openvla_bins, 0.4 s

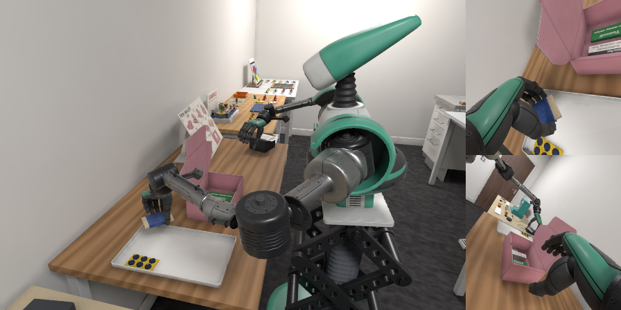R 79 -50 1281, -33 94 -11, -46 -26 -85, 73, tips 15 3 125, 21 90 126, 4 91 126, -12 91 122, -28 93 108. L -218 190 914, -2 91 41, 47 37 -80, 52, tips 15 -13 125, 21 -79 126, 4 -80 125, -13 -80 122, -28 -76 110. Base. Camera 1437, 1 -92 -40

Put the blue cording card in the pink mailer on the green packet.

128 128 128 128 128 128 194 128 128 128 128 128 128 128 128 128 128 128 128 128 128 128 197 127 118 126 194 158 98 128 128 128 128 128 128 128 128 128 128 128 128 128 128 128 128 128 128
